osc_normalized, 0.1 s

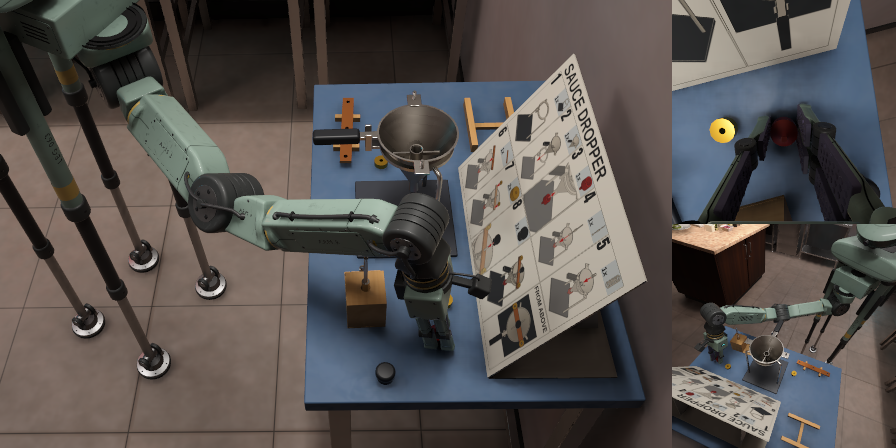R 932 -159 905, 21 5 -98, 25 -97 0, 26. Base. Camera 1066 -688 1859, -31 53 -79, 88 48 -3

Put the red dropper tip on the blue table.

[-0.007, -0.014, 0.069, 0.003, -0.019, 0.000, 0.66, 0.000, 0.000, 0.000]
